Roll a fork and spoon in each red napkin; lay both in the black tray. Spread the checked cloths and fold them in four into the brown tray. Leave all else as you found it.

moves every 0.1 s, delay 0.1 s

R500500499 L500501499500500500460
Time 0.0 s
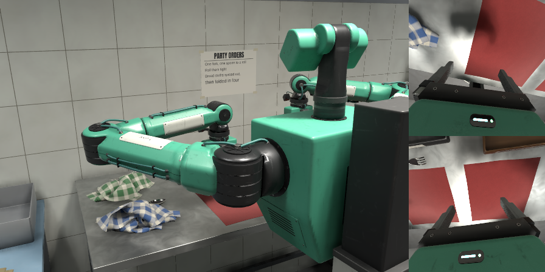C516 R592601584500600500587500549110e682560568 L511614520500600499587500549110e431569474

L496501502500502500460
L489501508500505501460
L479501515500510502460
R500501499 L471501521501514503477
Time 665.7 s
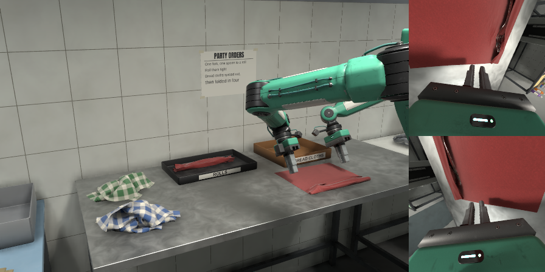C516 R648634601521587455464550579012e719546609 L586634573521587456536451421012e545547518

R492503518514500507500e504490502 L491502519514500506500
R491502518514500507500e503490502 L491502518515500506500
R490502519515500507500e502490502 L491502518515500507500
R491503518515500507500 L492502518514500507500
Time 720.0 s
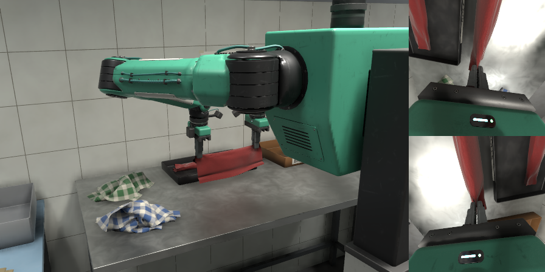C516 R550611589496600508457491590004e639525589 L492611562496600508543508410003e443526485

hold
hold
hold
hold
R498500503 L498500503
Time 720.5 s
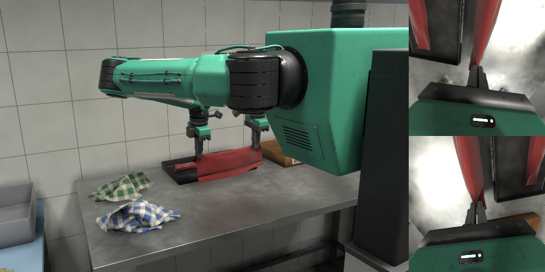C516 R550611589496600508457491590004e639525589 L492611561496600508543508410003e443526485

R496500508501500501500 L496500508501500501500
R493499513502500501500 L494499513502500501500
R491499517503500501500 L492499517503500501500
R490498519503500501500 L490498518503500501500
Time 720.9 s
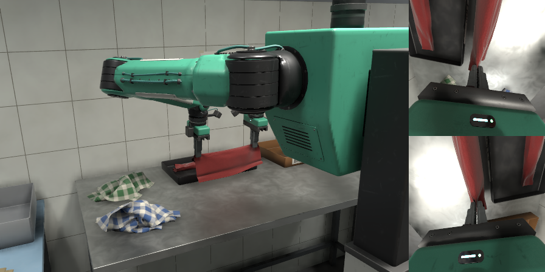C516 R548611593496599509457490590004e638526589 L491611565496600509543510410003e444527486

R490499519503499501500 L490499518503500501500
R490499518502499502500 L491499519503499501500
R490499518502500502500e490498500 L491499519503499501500
R490500518503500501500 L490500518503500502500e506499508
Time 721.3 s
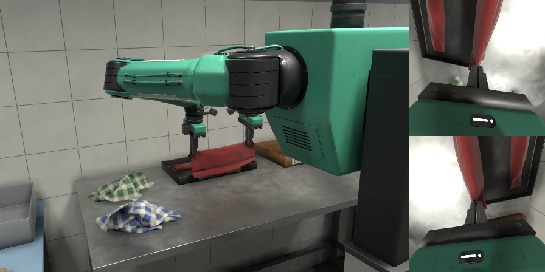C516 R544610602494599513456486589004e635526589 L486610573494599513544514411003e446528489

R490500519503500501500 L490501518503500502500e507500509
R491502519503500502500 L491502518503500501500e507503509
R491504519 L491504518503500501500e507504508
R491505518502499501500 L491505518
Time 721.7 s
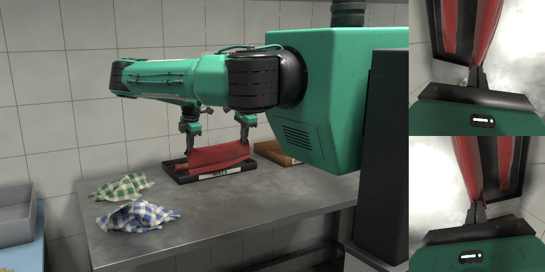C516 R540610610492598516457482588004e631526589 L482611582493598517543518412003e449528492

R490504518503499501500 L491504519502499501500
R490505518503500501500 L491505518503499502500
R491504518502500501500 L492505517
R492507515502500502500 L492508514502500501500
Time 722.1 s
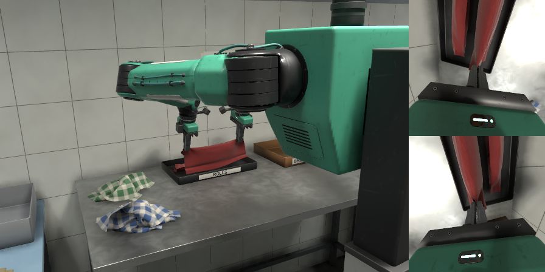C516 R535612619491598519456479587004e626528589 L478613590491598520544522413003e452531496

R494511512 L494512511502500501500
R496516509502500501500 L496516507502500501500
R497519505 L498519505
R497520504 L497520505
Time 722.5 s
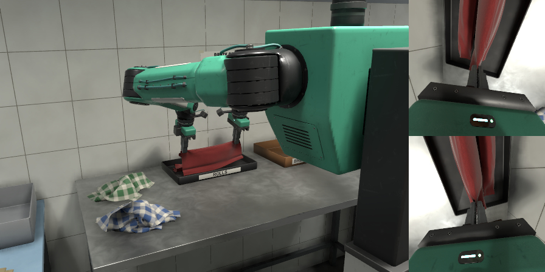C516 R533617625489597521457476587004e622532588 L475618596490597522543524413003e456535499

R497520505501500501500 L497520505501500500500
R496520506 L496519506e508510505
R496519506e488511497 L497518506e510509508
R497516505 L497515505
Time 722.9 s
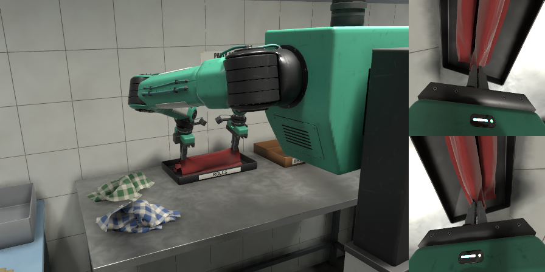C516 R531626627489597522457475587004e619538587 L474626598490597522543525413003e459540501

R498510504 L498511503
R499505501 L499505501
hold
R501500499
